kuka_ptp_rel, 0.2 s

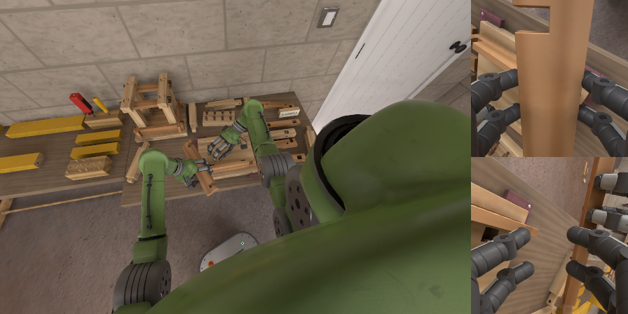R joints 21 -5 69 22 100 -138 -64, 484 -166 167, -8 78 -62, -17 60 78, 32, tips 19 -24 146, 18 24 146, -18 24 146, -18 -23 146. L joints -23 -27 73 57 62 -111 -28, 429 -73 167, 0 -48 -88, 1 88 -48, 49, tips 18 33 146, 18 -32 146, -18 -33 146, -18 33 146. Torso joints 806. Base. Head -31 59. Camera 92 -37 837, 44 -26 -86, -51 -86 0

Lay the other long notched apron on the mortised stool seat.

R: PTP_REL {A1 0.12, A2 0.47, A3 0.83, A4 -2.20, A5 3.30, A6 2.51, A7 3.99}
R: GRIP(32.0)
L: PTP_REL {A1 -0.23, A2 -0.46, A3 0.35, A4 0.34, A5 0.36, A6 0.47, A7 0.97}
L: GRIP(34.6)
